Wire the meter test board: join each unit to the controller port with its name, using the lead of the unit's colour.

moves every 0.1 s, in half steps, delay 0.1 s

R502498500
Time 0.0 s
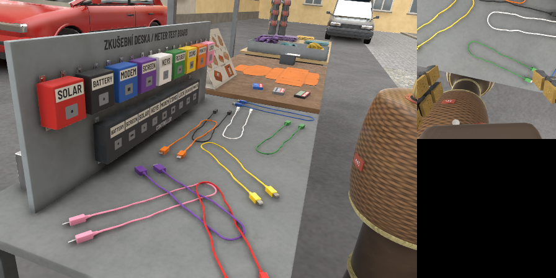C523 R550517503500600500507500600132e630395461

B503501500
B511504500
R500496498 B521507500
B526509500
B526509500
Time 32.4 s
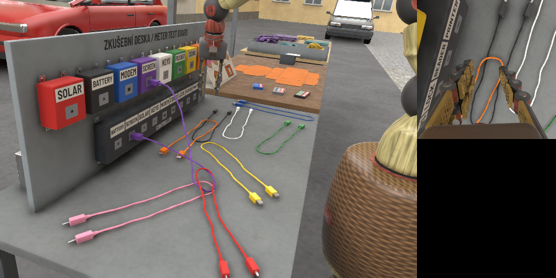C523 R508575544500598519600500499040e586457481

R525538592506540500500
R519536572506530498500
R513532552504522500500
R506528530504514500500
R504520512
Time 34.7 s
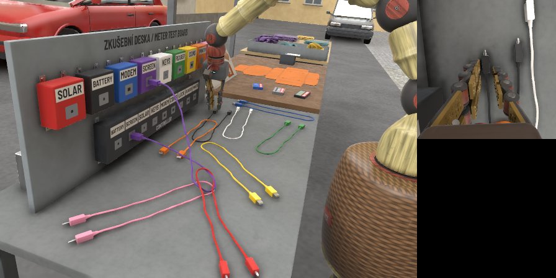C523 R516596569507597521594501466020e579472497

R500508500
hold
R502496498
hold
hold
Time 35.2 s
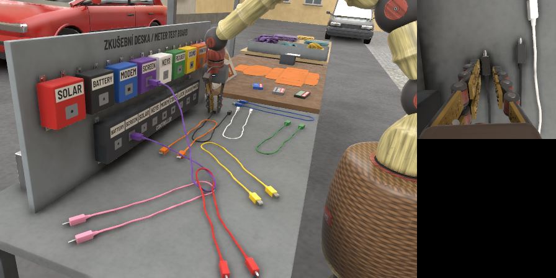C523 R515599569507597522594501466020e578474498

hold
R502498498
R502500498
R502500498
R502500498
R502500498
R502502498
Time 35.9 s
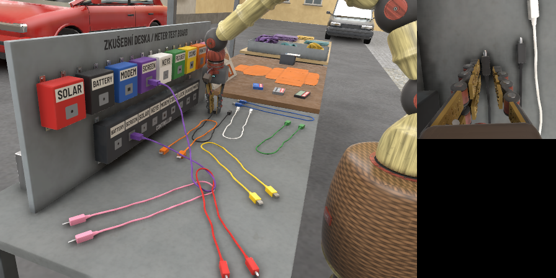C523 R515599569507597522594501466020e578474498

R502502498
R502496498
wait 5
R502496498500500500490
hold
hold
hold
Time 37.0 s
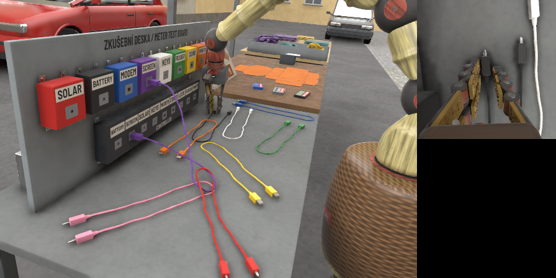C523 R515600569507597521594501466020e578474498

hold
hold
hold
hold
R506480490500498500497
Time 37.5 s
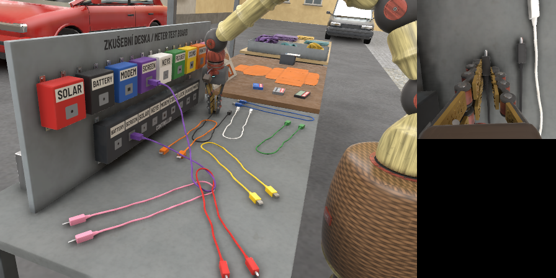C523 R515600569507597521594501466012e578474498

R516466478500494500497
R530460456500486500497
R549470433500480500500
R559474417500476500500
R563478407500474500500
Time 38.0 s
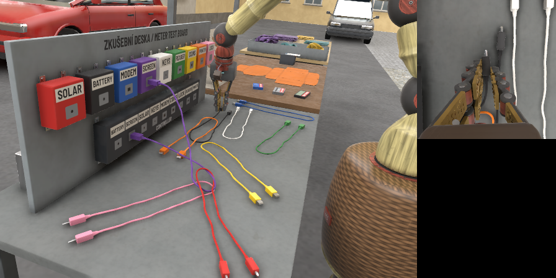C523 R523593558504597523597501477012e584465491

R557480401498472498500
R549480397498470498500
R535480392498470498500
R519482386498470500500
R501482384498470500500
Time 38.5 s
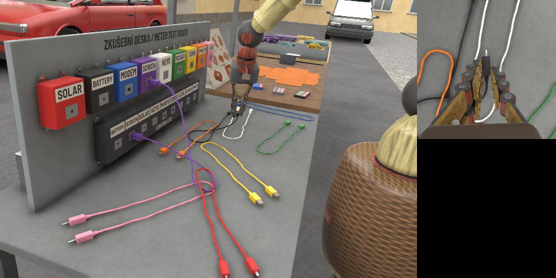C523 R535588531498597523600501504012e599451474

R489482384498472498500
R481482386498472498500
R477484386498472500500
R477484386498472500500
R477482386498472500500
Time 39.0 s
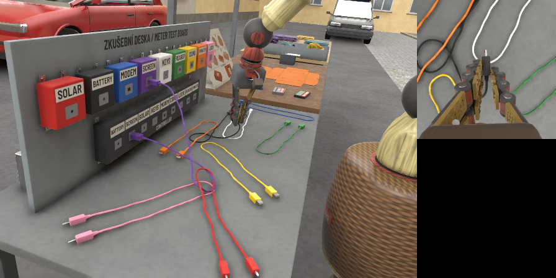C523 R531585500493597523595500531012e606445459

R473482386496470500500
R467484388496470500500
R459484390498472500500
R453484391498472500500
R449484395496472500500
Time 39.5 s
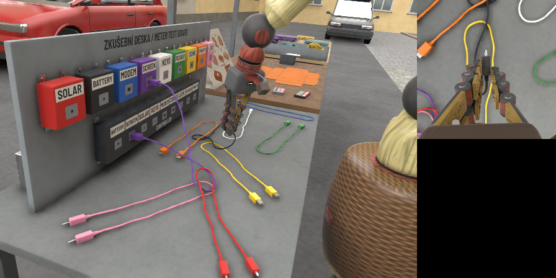C523 R523581470487597520584500555012e609443449

R443484397496470500500
R437484401498470500500
R431486405498470500500
R419492417498470500500
R407496433498468502500
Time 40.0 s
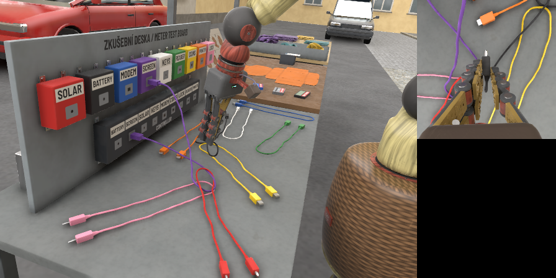C523 R506578444483597516566499575012e601445441

R394504455496468502500
R388508473496468502500
R388512489498472500500
R392510495498474502500
R408508499498480502500
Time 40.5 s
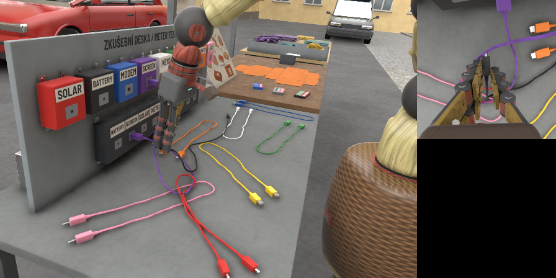C523 R478580435481598510543499590012e582454438

R428506505500486502500
R450504507500492504500
R468502508
R486500506
R496498504
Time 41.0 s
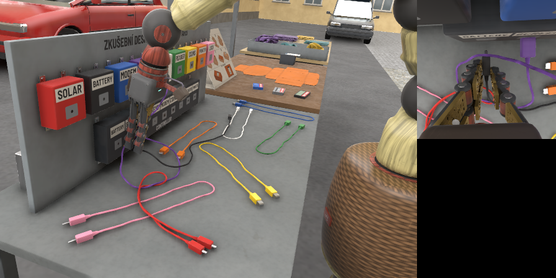C523 R463583436479597508535500594012e570462438

hold
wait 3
R502496504
hold
hold
hold
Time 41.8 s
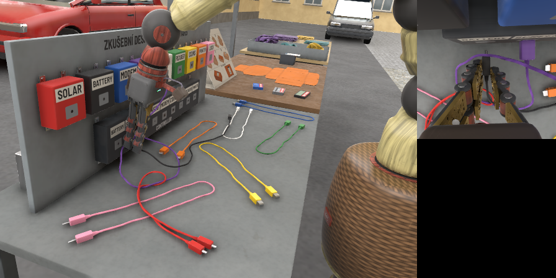C523 R463583437479597508535500594012e569463439

R516496494
R530494484
R546492475
R554492471
R554494471
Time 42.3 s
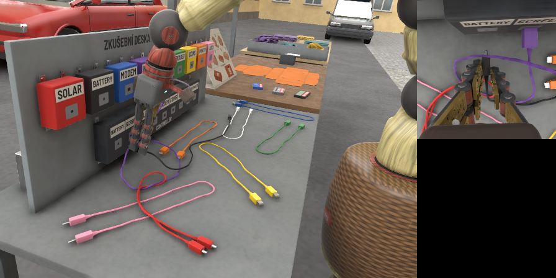C523 R468582433478597508535500594012e573460437

R546494475
R534494482
R524496488
hold
hold
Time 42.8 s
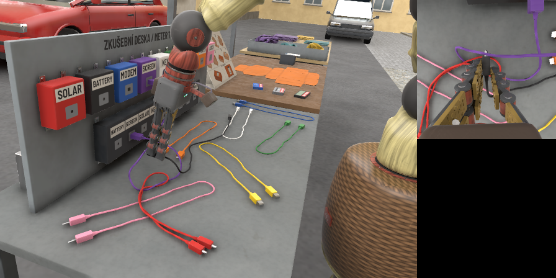C523 R479582427478597508535500594012e580455435

R502496502
hold
hold
hold
R514486494
R522470486
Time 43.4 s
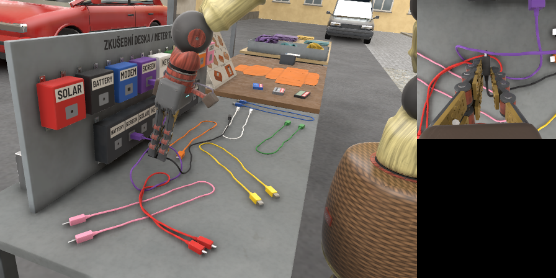C523 R479582427478597508535500594012e580455435

R514444486
R498428494
R468438510
R444462527
R428486537
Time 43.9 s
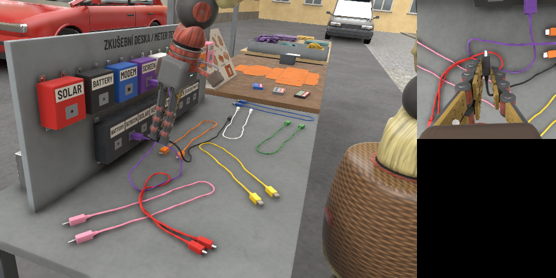C523 R479569425478597508535500594012e585451435

R428498541
R442520539
R460538536
R484554526
R500556518
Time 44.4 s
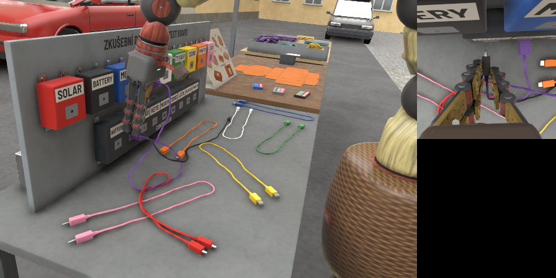C523 R462572434479598508535500594012e572459438

R508544510
R506526506
R504510502
hold
hold
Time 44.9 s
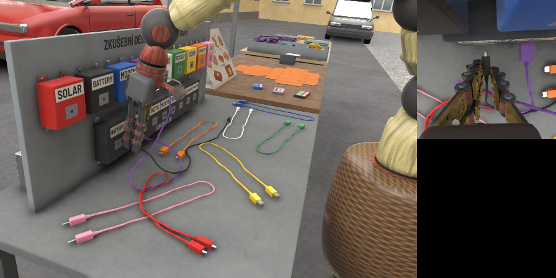C523 R462583437479597508535500594012e569463439

hold
R500498504500500500494
R496498504500500500494
R492498504500498500494
R492498504
R494498506
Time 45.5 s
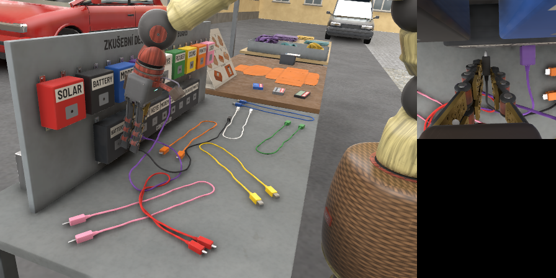C523 R461583437479597508534500594012e568464439

R496496504
R496496504
R496496504
R496496504
R494496506
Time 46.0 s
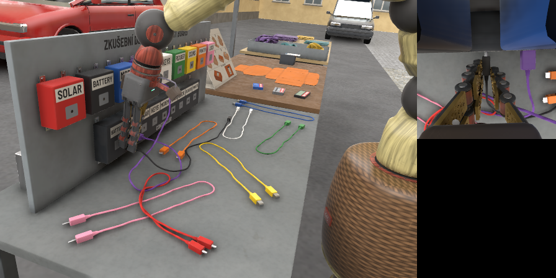C523 R459583438479597508534500594012e567465439

R494496506
R494496506
hold
hold
hold
R492496506500502502500
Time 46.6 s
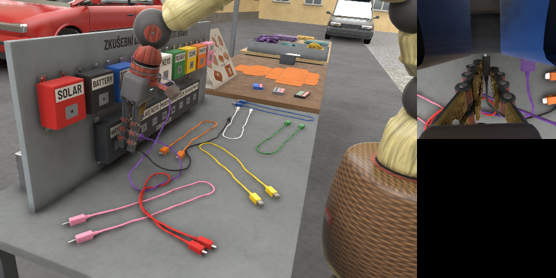C523 R459583438479598507533500594012e566466439

R488496506
R486498508
R484498508
R484498510
R484498510
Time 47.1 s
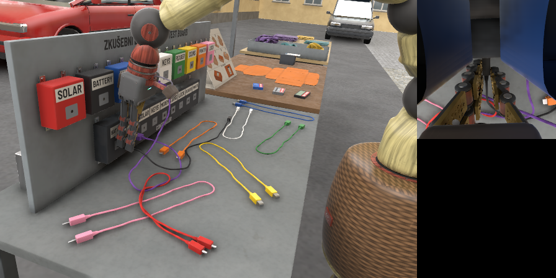C523 R458583438480598507534500594012e564467439

R480498510
R478498510
hold
hold
R484500508
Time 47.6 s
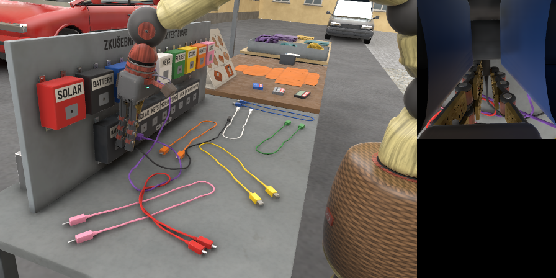C523 R458583438482598507534500594012e563468440

R488500508
R492498506
R496498504
hold
hold
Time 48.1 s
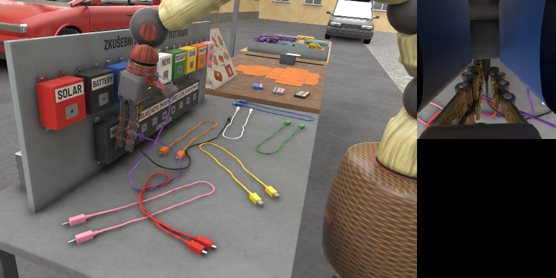C523 R458583438480598507534500594012e564467440

R504494502500500500500
hold
hold
hold
R504496502500500500528
hold
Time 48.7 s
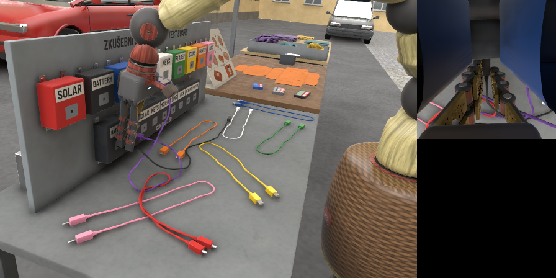C523 R458583438481598507534500594012e565466439

hold
hold
hold
R500496500
hold
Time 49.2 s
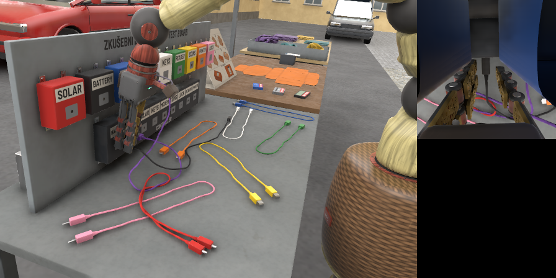C523 R458583438481598507534500594034e565466439

R502496502
R504492502500500502500
R506474502500502504500
R514454500500504504500
R532436500500512502500
